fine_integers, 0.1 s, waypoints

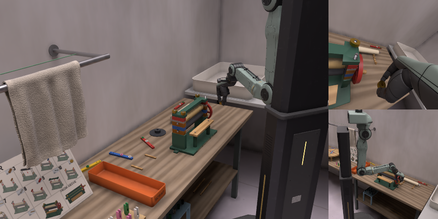R 508 8 178, 0 1 -100, 100 -5 0, 9, tips 20 37 148, 21 76 150, 8 54 76, -14 52 68. Base. Camera -1038 856 866, 88 -27 -39, -31 -95 -3
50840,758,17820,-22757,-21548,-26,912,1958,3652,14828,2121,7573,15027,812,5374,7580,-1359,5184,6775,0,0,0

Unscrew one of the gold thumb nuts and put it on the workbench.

50947,-17,14410,-22511,-21984,-53,0,2152,5077,14427,2302,6014,14530,808,5347,7655,-1357,5118,6799,16,0,-5
